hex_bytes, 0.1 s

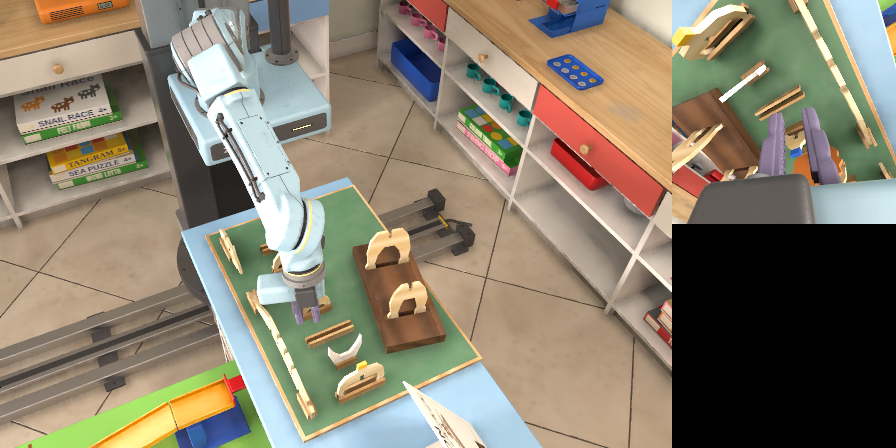R -39 900 632, 12 98 -15, -99 11 -7, 16. Camera 1021, 0 73 68, 100 0 0

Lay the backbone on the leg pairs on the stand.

81586B8127FD834718C71
